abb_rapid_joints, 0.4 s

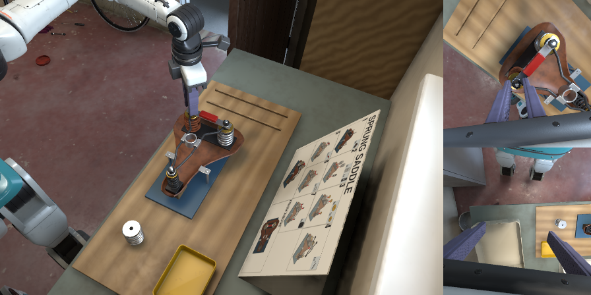R joints 129 14 -90 94 -51 96 -98, 342 -6 389, 0 0 -100, 0 100 0, 128. L joints 74 103 -75 103 93 -89 -121, 303 566 165, 0 0 -100, 86 -52 0, 24. Torso joints 385. Base. Camera 746 100 870, -34 47 -81, 79 61 2
T_ROB_R: MoveAbsJ [128.9,14.3,-89.6,94.4,-51.5,96.5,-97.5], vmax, fine, tool0;
T_ROB_R: g_MoveTo 128.0;
T_ROB_L: MoveAbsJ [74.4,102.8,-75.0,102.6,93.4,-89.2,-120.8], vmax, fine, tool0;
T_ROB_L: g_MoveTo 24.0;
Set_torso [384.9];
Set_base [0.0,0.0,0.0];

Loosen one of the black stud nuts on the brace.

T_ROB_L: MoveAbsJ [73.7,102.8,-74.4,102.6,93.4,-89.1,-138.0], vmax, fine, tool0;
T_ROB_L: g_MoveTo 0.0;
Set_base [-0.2,0.0,0.0];
